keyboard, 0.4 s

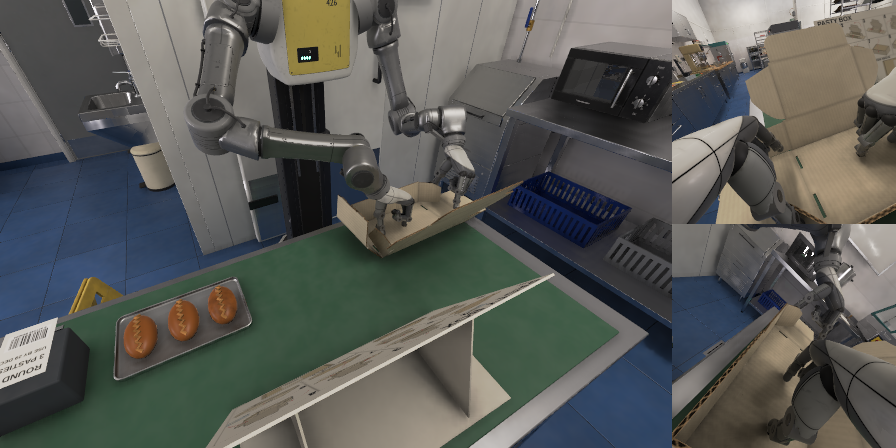R 148 534 662, 5 99 -9, 89 -1 46, 38, tips 13 14 134, 16 89 135, 7 47 76, -11 43 67. L 307 500 756, -33 92 -23, -49 4 87, 64, tips 9 6 134, 17 -103 137, 7 -47 80, -11 -43 71. Base. Camera 1420, -1 62 78, 100 2 0

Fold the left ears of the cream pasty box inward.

R> a1 z4 thumb 0 -9 0 index -1 8 0 middle 0 0 -3 ring 0 2 -2 L> a26 f5 s19 j4 x1
